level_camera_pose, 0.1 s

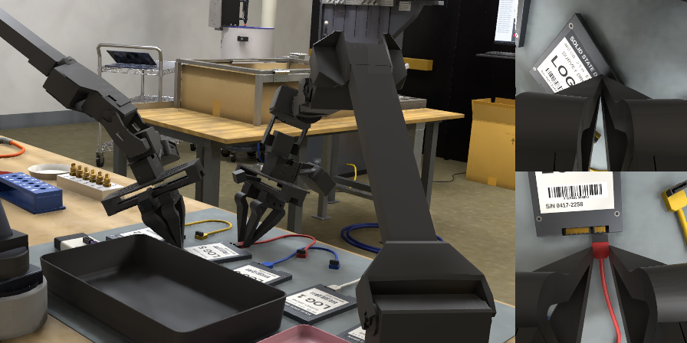R 2 341 1042, -30 94 -16, -52 -2 85, 13. L -97 336 989, 44 90 -2, -89 44 14, 0. Camera 1206, 1 22 98, 100 -5 0
R500585510470594484448498585013 L476584497544590498411544514000

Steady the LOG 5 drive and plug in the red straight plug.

R500585510471594484448498585008
